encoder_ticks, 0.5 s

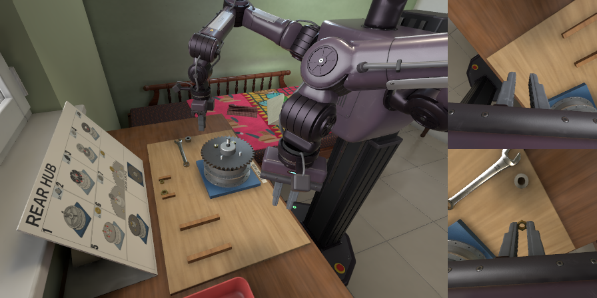R joints 117 53 -122 111 -74 10 -7, 450 -254 90, 1 0 -100, -46 -89 0, 12. L joints 141 46 -132 125 -69 26 34, 397 209 169, 0 -1 -100, 80 -60 0, 19. Torso joints 665. Base. Camera 633 459 552, -28 -74 -61, -94 34 2
3374,2649,661,3314,1201,2167,1967,12,3656,2576,542,3473,1262,2344,2432,19,665,0,0,2048

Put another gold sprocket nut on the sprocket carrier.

3492,2461,705,3386,1224,2313,2013,6,3660,2586,532,3473,1255,2338,2418,19,666,0,0,2048
